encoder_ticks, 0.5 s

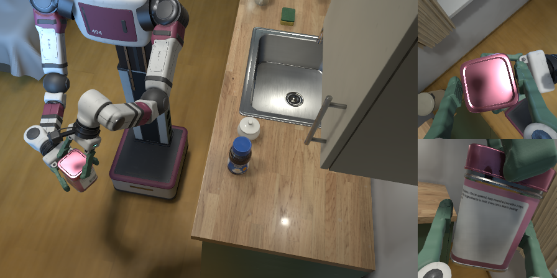R joints 34 -2 53 -82 52 -98, 591 35 1129, 48 88 4, 88 -48 1, 100. L joints 61 11 78 -151 102 -2, 595 38 1204, 45 -33 -83, -48 -87 9, 81. Torso joints 897. Camera 1024 474 2162, -52 -6 -85, -18 98 3
2437,2029,2654,1113,2634,937,100,2740,2168,2932,328,3210,2024,81,897

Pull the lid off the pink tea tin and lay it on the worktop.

2445,2023,2641,1115,2628,929,44,2740,2168,2934,329,3211,2025,72,897
